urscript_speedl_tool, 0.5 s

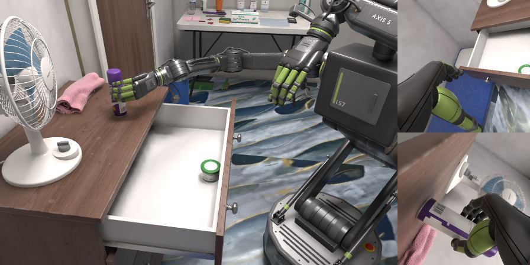R -279 477 929, -97 17 15, -15 0 -99, 42, tips 16 18 124, 21 75 125, 4 75 125, -12 75 121, -28 73 110. L 229 352 688, 0 100 0, 80 0 60, 96, tips 15 12 123, 21 -106 124, 4 -106 125, -13 -107 122, -28 -104 102. Camera 1445, 0 57 82, 100 0 0

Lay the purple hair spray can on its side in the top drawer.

speedl(in_tool([-0.040, -0.011, -0.052, 0.00, 0.27, 0.02]), a=5) # right
rq_move(182) # right
set_thumb([0.000, 0.000, 0.000]) # right
set_index([0.000, 0.000, 0.000]) # right
set_middle([0.000, 0.000, 0.000]) # right
set_ring([0.000, 0.000, 0.000]) # right
set_little([0.000, 0.000, 0.000]) # right
speedl(in_tool([0.000, 0.000, 0.000, 0.00, 0.00, 0.00]), a=5) # left
rq_move(0) # left
set_thumb([0.000, 0.000, 0.000]) # left
set_index([0.000, 0.000, 0.000]) # left
set_middle([0.000, 0.000, 0.000]) # left
set_ring([0.000, 0.000, 0.000]) # left
set_little([0.000, 0.000, 0.000]) # left
